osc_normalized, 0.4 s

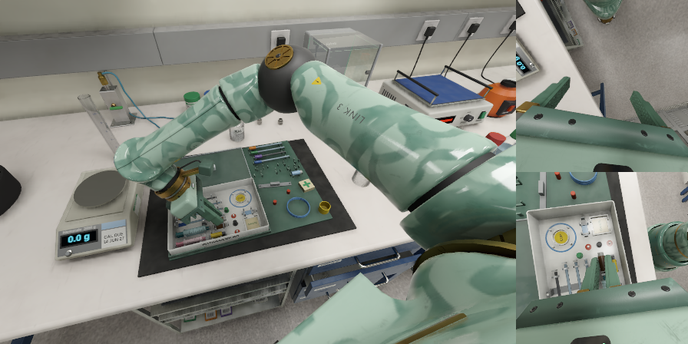R 433 -107 55, -32 -42 -85, -94 28 21, 12. L 342 382 237, 0 -1 -100, -57 82 0, 110. Base. Camera 149 -43 508, 57 -37 -73, -54 -84 0

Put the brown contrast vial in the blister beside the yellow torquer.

[0.003, 0.002, -0.099, -0.014, 0.003, -0.011, 0.86, 0.000, 0.000, 0.000, 0.000, 0.000, 0.000, -1.00, 0.000, 0.000, 0.000]
